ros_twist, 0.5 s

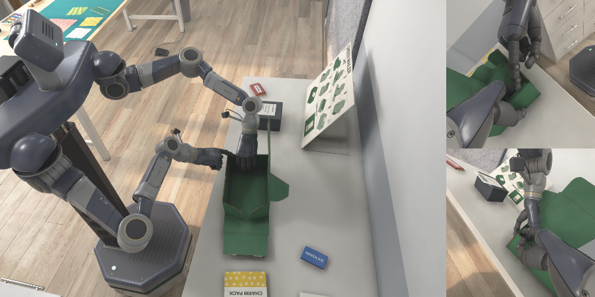R 471 89 57, 18 11 -98, 89 40 21, 0, tips 33 78 95, 31 123 115, 5 40 64, -10 38 59, -22 38 55. L 566 151 25, 0 4 -100, 7 100 4, 8, tips 15 -45 123, 21 -69 125, 4 -66 125, -12 -65 121, -28 -67 110. Base. Camera 726 -608 973, -20 64 -74, 97 21 -8

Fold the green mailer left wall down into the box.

right_twist: {linear: {x: 0.011, y: -0.039, z: 0.106}, angular: {x: 0.00, y: 0.00, z: 0.00}}
right_gripper: {position: 0.000}
right_thumb: {thumb_x: 0.000, thumb_y: 0.000, thumb_z: 0.000}
right_index: {index_x: 0.006, index_y: 0.009, index_z: -0.003}
right_middle: {middle_x: 0.000, middle_y: 0.000, middle_z: 0.000}
right_ring: {ring_x: 0.000, ring_y: 0.000, ring_z: 0.000}
right_little: {little_x: 0.000, little_y: 0.000, little_z: 0.000}
left_twist: {linear: {x: 0.001, y: 0.001, z: -0.001}, angular: {x: 0.00, y: 0.00, z: 0.00}}
left_gripper: {position: 0.000}
left_thumb: {thumb_x: 0.000, thumb_y: 0.000, thumb_z: 0.000}
left_index: {index_x: 0.000, index_y: 0.000, index_z: 0.000}
left_middle: {middle_x: 0.000, middle_y: 0.002, middle_z: -0.002}
left_ring: {ring_x: 0.000, ring_y: 0.000, ring_z: 0.000}
left_little: {little_x: 0.000, little_y: 0.002, little_z: 0.000}
cmd_vel: {linear: {x: 0.000, y: 0.000}, angular: {z: 0.000}}
